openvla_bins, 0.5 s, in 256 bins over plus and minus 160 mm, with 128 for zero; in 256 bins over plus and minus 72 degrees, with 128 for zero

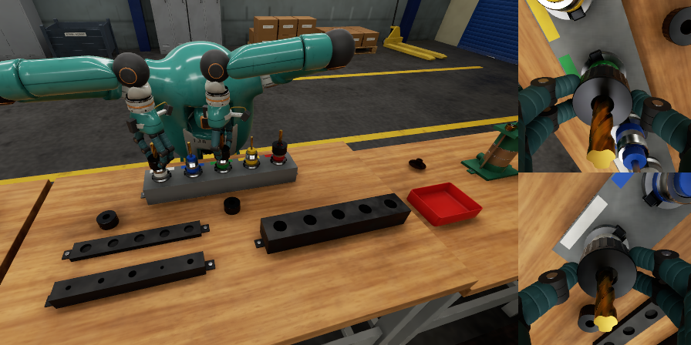R -284 -40 699, -3 77 64, 87 34 -37, 38, tips 0 -27 145, 12 27 146, -12 28 146. L -109 -66 737, -3 77 64, -17 62 -76, 38, tips 0 27 145, 12 -27 146, -12 -27 146. Base. Camera 549, 3 -78 -63

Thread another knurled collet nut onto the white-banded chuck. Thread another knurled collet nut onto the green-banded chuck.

128 128 128 128 128 128 47 128 128 128 128 128 128 128 128 128 129 129 127 128 128 128 46 128 128 128 128 128 128 128 128 128 128 128 128
